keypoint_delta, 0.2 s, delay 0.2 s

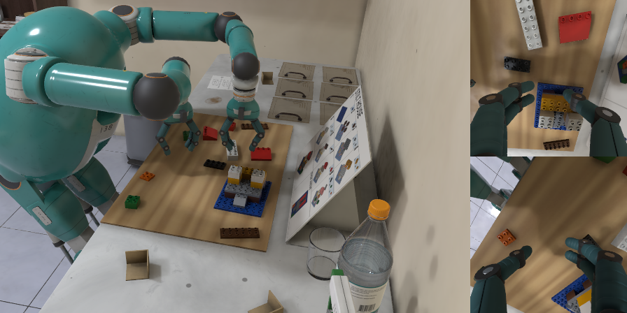R -136 659 1108, 0 100 0, 85 0 52, 51, tips 0 -35 146, 12 34 146, -12 34 146. L 45 633 1091, 0 100 0, 98 0 -17, 45, tips 0 32 145, 12 -30 147, -12 -30 146. Base. Camera 739, 2 52 85, 100 -4 0

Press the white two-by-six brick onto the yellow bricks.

R501499501496501497504501501t500500500i500500500m500500500 L522509614505501508494500495t500500500m500500500 B500500500
